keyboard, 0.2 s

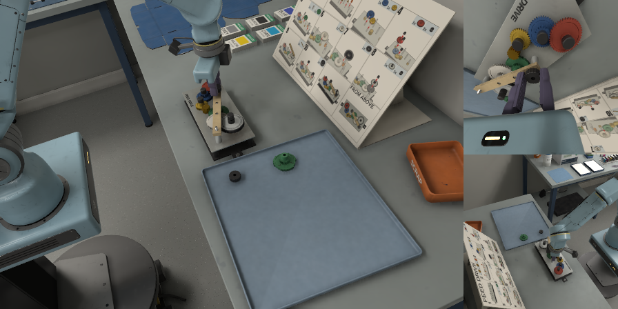R -98 503 704, 1 100 0, 19 0 98, 23. Base. Camera 589, -9 73 68, 99 12 0

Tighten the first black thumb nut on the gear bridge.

> d4 s3 e26 x10
